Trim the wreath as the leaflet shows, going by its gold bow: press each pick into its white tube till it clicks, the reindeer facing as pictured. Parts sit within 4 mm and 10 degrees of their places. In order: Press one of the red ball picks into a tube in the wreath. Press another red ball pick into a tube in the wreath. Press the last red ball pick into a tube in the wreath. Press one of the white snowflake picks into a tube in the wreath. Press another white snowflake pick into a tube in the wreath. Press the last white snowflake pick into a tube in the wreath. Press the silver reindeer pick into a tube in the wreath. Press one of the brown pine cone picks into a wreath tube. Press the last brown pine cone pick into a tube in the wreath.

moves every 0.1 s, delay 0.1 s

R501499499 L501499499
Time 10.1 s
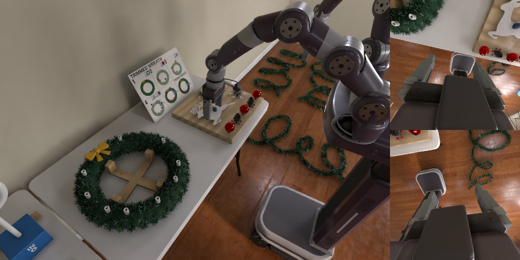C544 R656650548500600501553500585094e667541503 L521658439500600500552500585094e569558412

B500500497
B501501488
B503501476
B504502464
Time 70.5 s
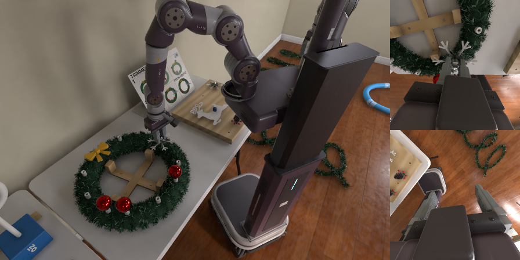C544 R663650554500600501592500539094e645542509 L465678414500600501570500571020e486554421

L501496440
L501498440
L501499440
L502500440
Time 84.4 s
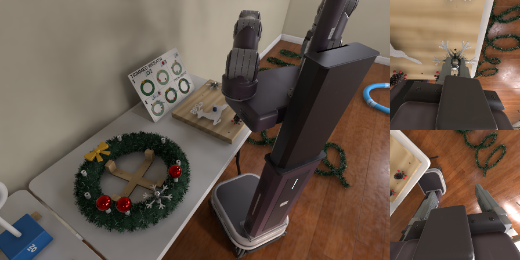C544 R663650554500600501592500539094e645542509 L571699555500600500570500572020e561591509

L492498493
L482496486
L470494477
L461494471
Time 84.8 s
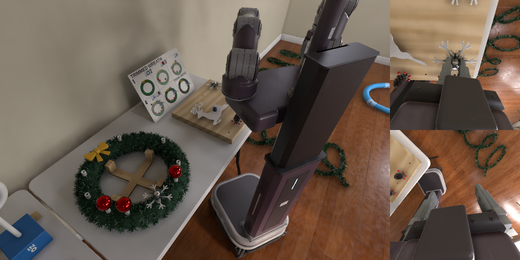C544 R663650554500600501592500539094e645542509 L567698552500600500570500572020e559588508

L456494467
L454493466
L454493466
L455493466
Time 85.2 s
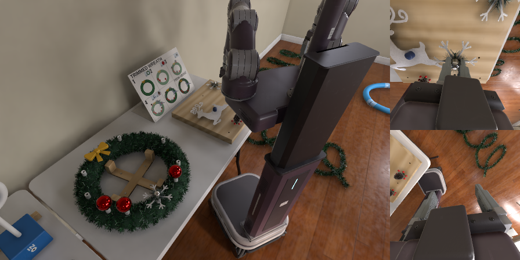C544 R663650554500600501592500539094e645542509 L548696539500600501570499572020e548578506

L454493466
L454494466
L454494466
L453494466
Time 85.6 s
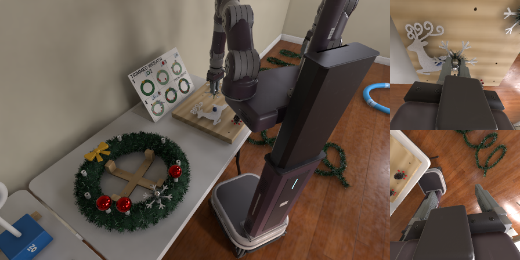C544 R663650554500600501592500539094e645542509 L529693526500600500570500572020e534572501

L453494466
L454494466
L454494466
L454494466499500500500
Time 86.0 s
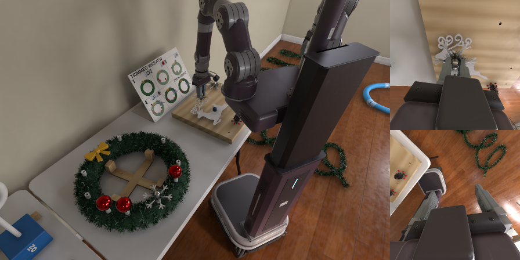C544 R663650554500600501592500539094e646542509 L509691512500600500570500572020e519568495

L454494467
L453494466
L453494467
L453494467
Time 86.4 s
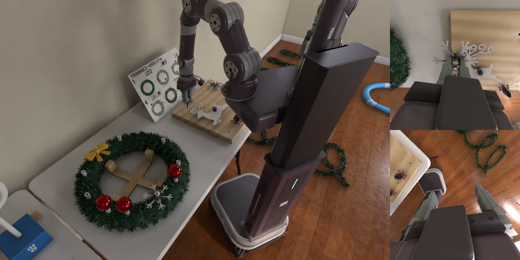C544 R663650554500600501592500539094e646542509 L490689499501600500570499572020e504565485

L453494467
L453494466
L453494466
L453494467
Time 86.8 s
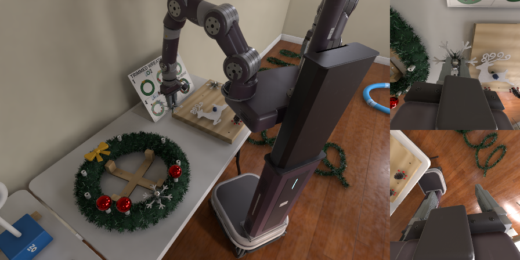C544 R663650554500600501592500539094e645542509 L470687486501600500570499572020e492564473

L454495467
L453494467
L454494466
L454494466
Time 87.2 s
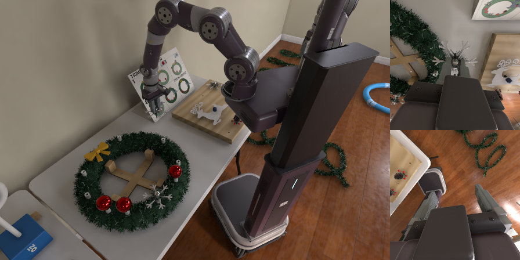C544 R662650554500600501592500539094e645542509 L451684473501600500570500572020e482566461

L453494466
L453495466
L453495466
L454495467
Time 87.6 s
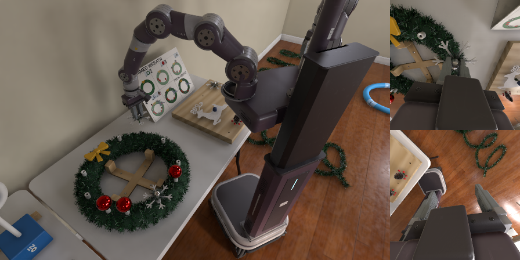C544 R662650554500600501592500539094e645542509 L432683460501600500570500572020e475570451

L456495468
L460495471
L470496478
L479497485
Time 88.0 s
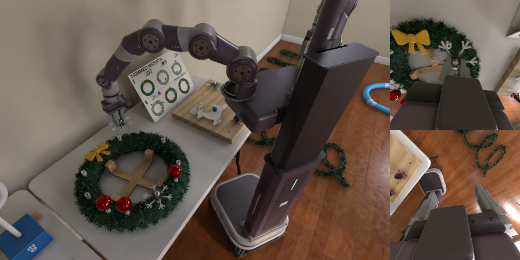C544 R662650554500600501592500539094e645542509 L414681448501600500570500572020e468579442

L490498492
L497498497
hold
hold
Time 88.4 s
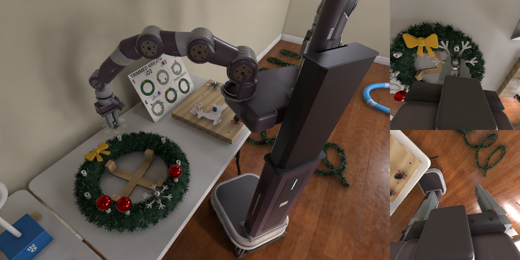C544 R662650554500600501592500539094e645542509 L410680445500600499570501572020e466583440

hold
hold
L502499500
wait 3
L502508502
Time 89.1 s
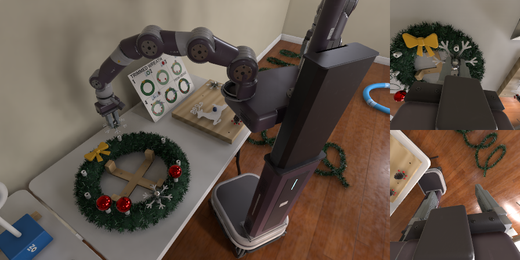C544 R662650554500600501592500539094e645542509 L410681445500600499570501572020e467583440

L502516503
L501518502
L500515501
L500511501
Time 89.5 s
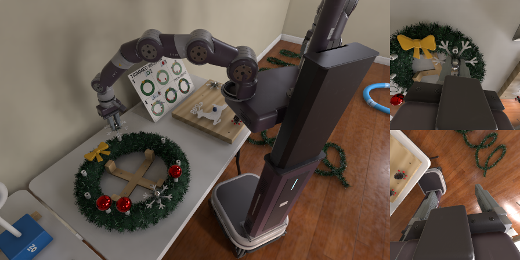C544 R662650554500600501592500539094e645542509 L410686446500600499570500572020e466588441

L500507501
L500504498
L501503496
L502503496
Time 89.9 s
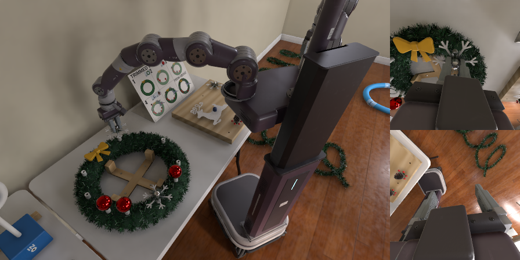C544 R662650554500600501592500539094e645542509 L410689446500600499570500571020e465591441

L504501499
L503499501
L503499503
L500499503
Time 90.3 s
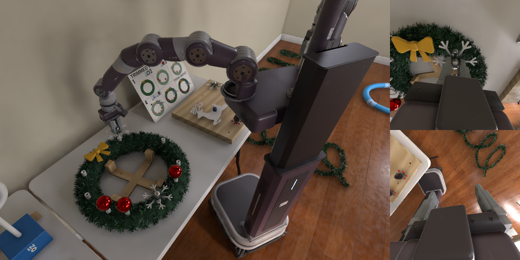C544 R662650554500600501592499539094e645542509 L410691446499600499570501572020e465590441

L498500501
L499501499
L501502497
hold
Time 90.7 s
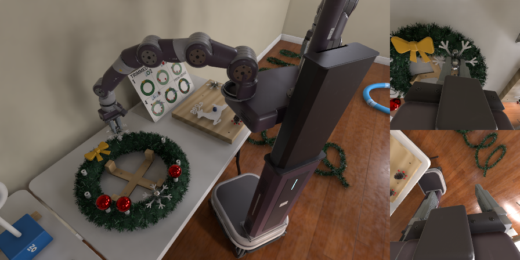C544 R662650554500600501592500539094e645542509 L410691447500600499570500572020e465592441

hold
hold
hold
L501505499
L501511499
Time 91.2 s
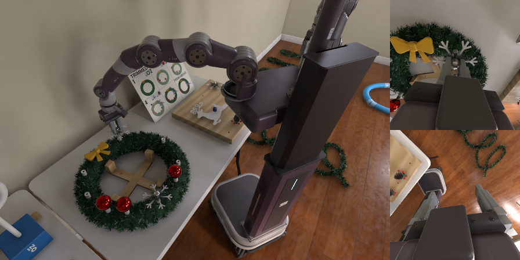C544 R662650554500600501592500539094e645542509 L410692446500600500570500572020e465592441

L501513499
L501510500
L501507500
L502506500
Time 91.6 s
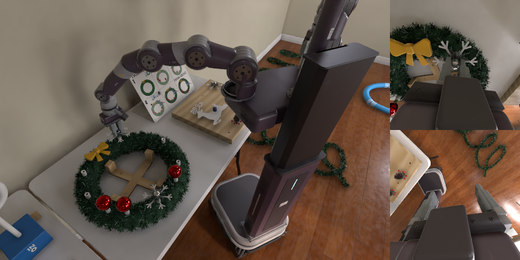C544 R662650554500600501592500539094e645542509 L410696446500600499570500572020e465596441

hold
L502505499
L502502499
L502498499
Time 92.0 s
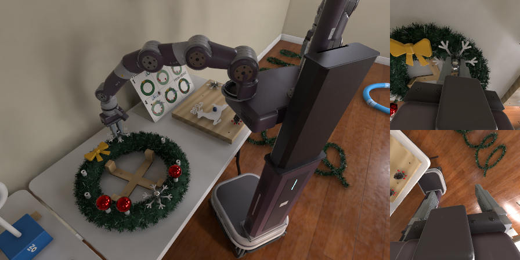C544 R663650554500600501592500539094e645542509 L410696446499600499570501572020e465597441

L502495499
L501493499
L501493500
hold
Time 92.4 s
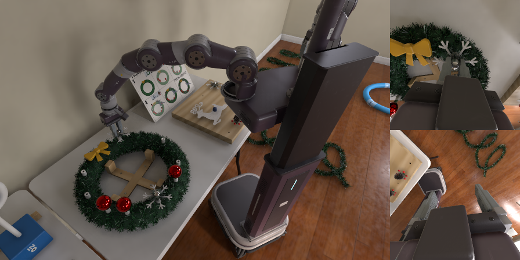C544 R662650554500600501592499539094e645542509 L410695446500600499570501572020e465595441

hold
hold
L501502499
L501505499500500500514
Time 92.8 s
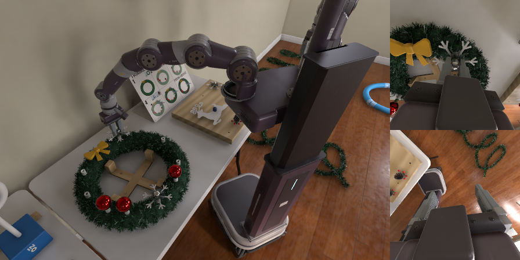C544 R662650554500600501592500539094e645542509 L410695446500600499570500572020e465595441

L501504499
hold
hold
L502497500
L502489501
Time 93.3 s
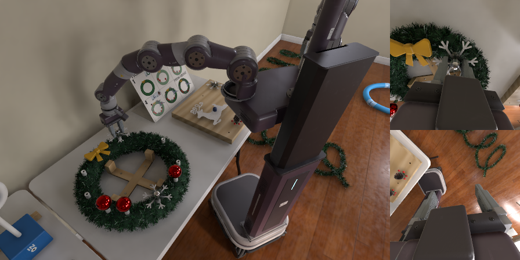C544 R662650554500600501592500539094e645542509 L410696446500600499570500572034e465597441

L504479504
L511475513500499500500
L519477523500498500506
L527487534500497500500
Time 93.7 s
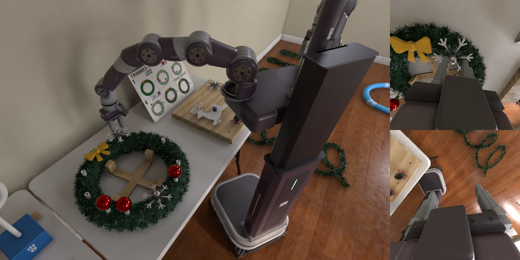C544 R662650554500600501592499539094e645542509 L412690449500600500569501572034e466589442

L532497542500497500500
L535504547500496499500
L535506547501496499500
L535506546501496500500
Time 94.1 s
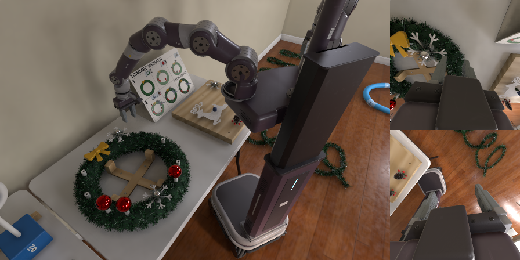C544 R662650554500600501592499539094e645542509 L426688467499600499565501576040e472579456

L536507546501495500500
L536507546501495499500
L535507546500495499500
L535507547500495499500
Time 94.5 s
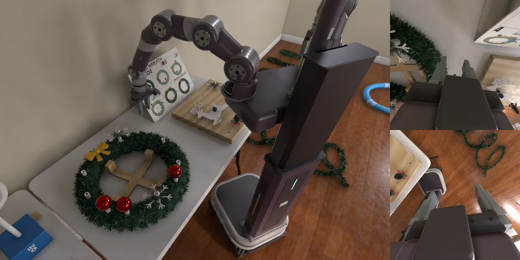C544 R662650554500600501592499539094e645542509 L439691484499600500561501579040e477578465

L535508547501495500500
L535508546501495500500
L535507546501495500500
L534507546501495499500
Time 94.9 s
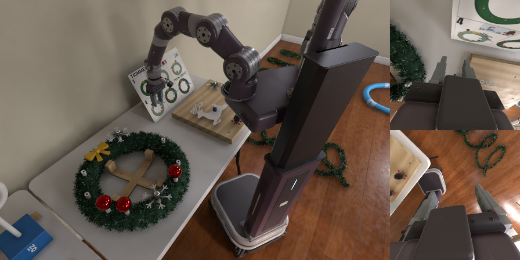C544 R662650554500600501592499539094e645542509 L456695506499600499554501584040e488581482

L534507546501495499500
L533507545501496500500
L530507541501497500500
L523505531
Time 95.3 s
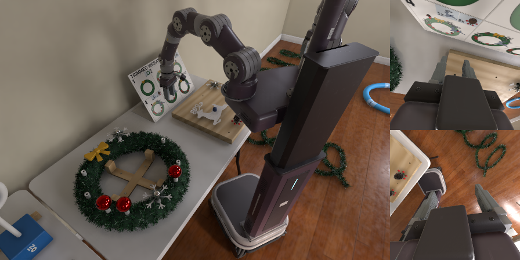C544 R663650554500600501592500539094e645542509 L469697522500600499549501587040e495584491

L516503521
L508501510
hold
hold
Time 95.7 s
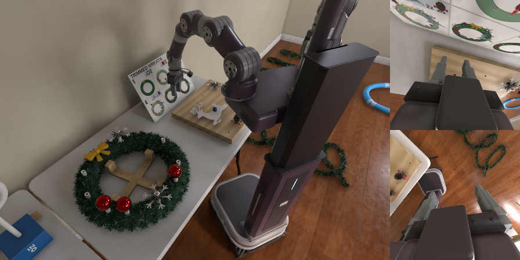C544 R663650554500600501592500539094e645542509 L476699532500600499548501588040e500588496

hold
hold
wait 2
L499500499
hold
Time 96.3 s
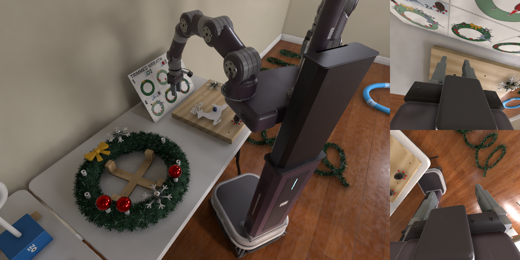C544 R663650554500600501592500539094e645542509 L476699532500600500548500588040e500588496

hold
hold
B501496495
B504485482
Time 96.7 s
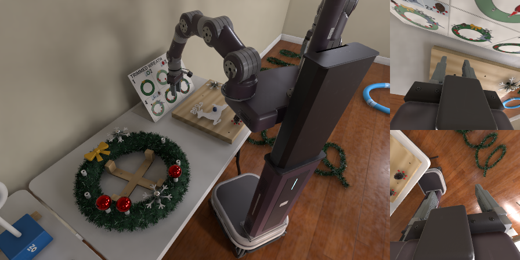C544 R663650554500600501592500539094e645542509 L476699532500600500548500588040e500588496

B509470464
B512457448
B513449439
B513447437
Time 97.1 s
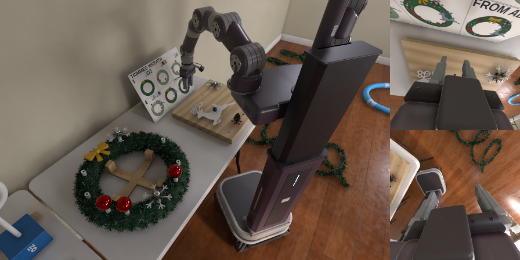C544 R686650554501600501596499528094e661543511 L498700553501600500558500582040e515588511

B513451441
B511462453
B507476471
hold
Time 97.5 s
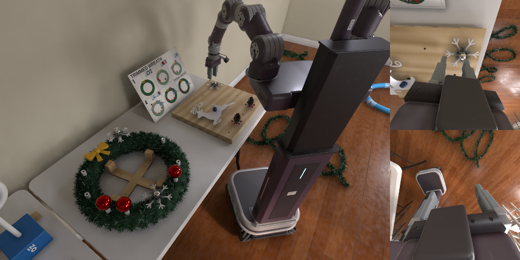C544 R721651549500600501599500512094e691542510 L535699579499600499570501571040e548588537

hold
hold
hold
hold
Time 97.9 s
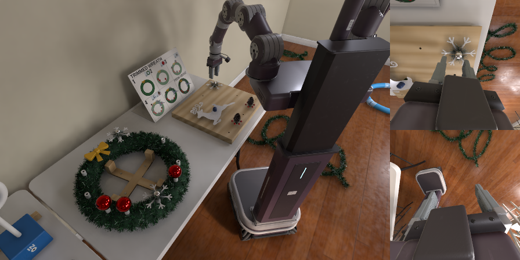C544 R720649548501600501599499512094e691542510 L534700579500600500570500571040e548588537

L503498500
hold
hold
hold
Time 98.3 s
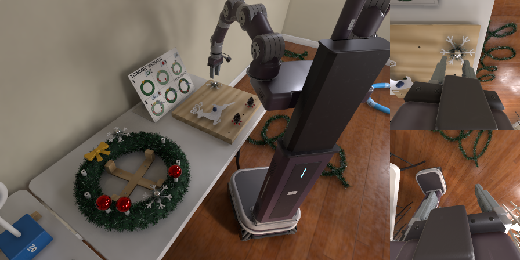C544 R721650549500600501599500512094e692542510 L535699579500600500570500571040e548588537

hold
L502510501
L504521502
L504529502
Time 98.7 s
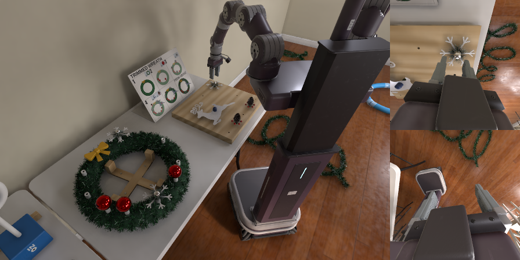C544 R721650549500600501599500512094e692542510 L536704579500600499570500571040e549592538

L503529502
L502524501
L500515499
L500506499
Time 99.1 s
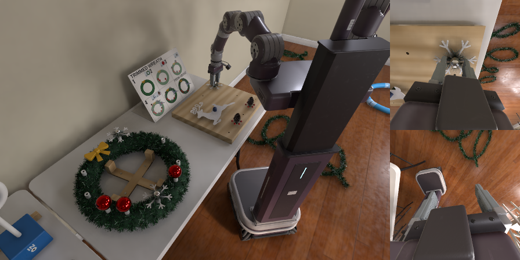C544 R721650549500600501599500512094e692542510 L537713580500600499570500571040e549601539

L500501499
hold
L499499499500500500460
hold
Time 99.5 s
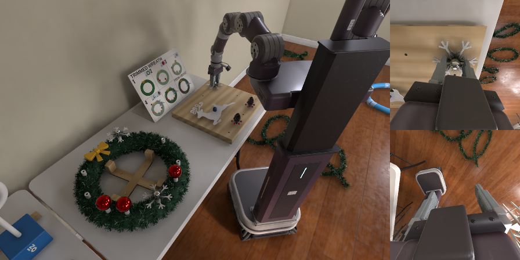C544 R721650549500600501599500512094e692542510 L537714580500600500570500571039e549602539

hold
hold
L500498499
L500492499
L500485500
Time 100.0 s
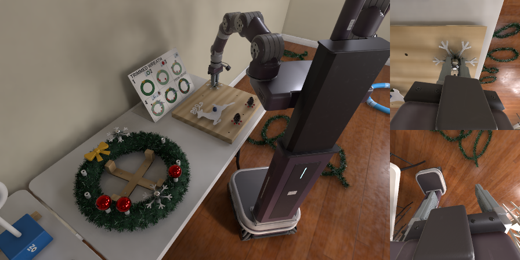C544 R721650549500600501599500512094e692542510 L537714580500600499570500571020e549602539

L500476500
L500470499
L500470499
L500475499
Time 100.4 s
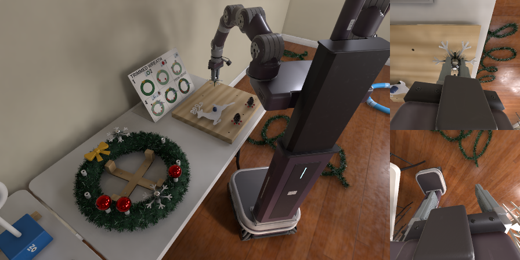C544 R721650549500600501599500512094e692542510 L537704580500600500570500571020e549594539

L500485499
hold
hold
hold
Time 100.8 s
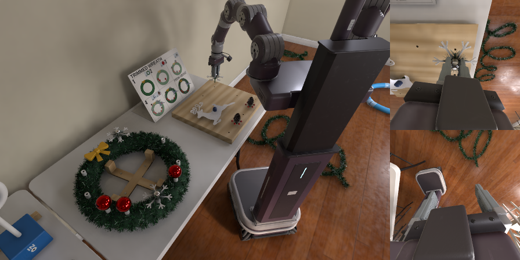C544 R721650549500600501599500512094e692542510 L537699580500600499570500571020e550588538

L495491498501499500500
L490481497500497500500
L483469496500493500500
L479461495499489500500
